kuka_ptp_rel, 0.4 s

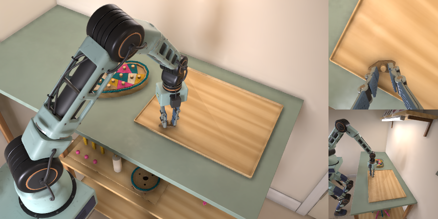R joints 26 37 15 105 -15 39 -50, 500 -116 35, 0 0 -100, 74 -67 0, 26. Torso joints 324. Base. Camera -189 -450 974, 58 30 -75, 50 -87 4

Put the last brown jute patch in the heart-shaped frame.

PTP_REL {A1 0.09, A2 -0.02, A3 0.05, A4 0.10, A5 0.04, A6 -0.02, A7 -0.06}
GRIP(0.0)
